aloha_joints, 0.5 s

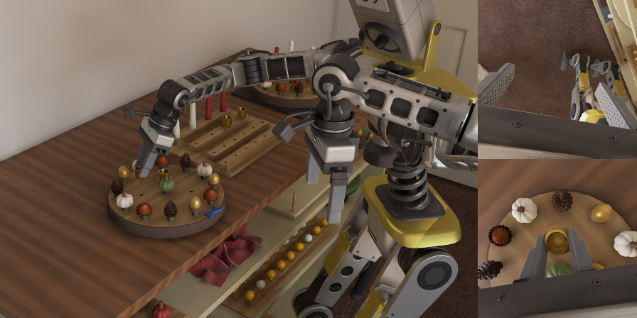R joints 66 42 -69 88 -119 72 29, 578 -203 111, 41 11 -91, 26 -97 0, 28. L joints 7 115 19 119 125 -99 35, 296 341 356, 0 0 -100, 0 -100 0, 110. Torso joints 422. Base. Camera 608 1184 914, -17 -86 -49, -98 18 3
[0.115, 2.013, 0.339, 2.076, 2.183, -1.722, 0.604, 1.00, 1.153, 0.726, -1.201, 1.533, -2.086, 1.250, 0.503, 0.26, 0.422, 0.000, 0.000, 0.000]

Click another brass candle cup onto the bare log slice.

[0.115, 2.012, 0.339, 2.076, 2.183, -1.722, 0.605, 1.00, 1.096, 0.716, -1.220, 1.496, -2.120, 1.176, 0.487, 0.00, 0.422, 0.000, 0.000, 0.000]
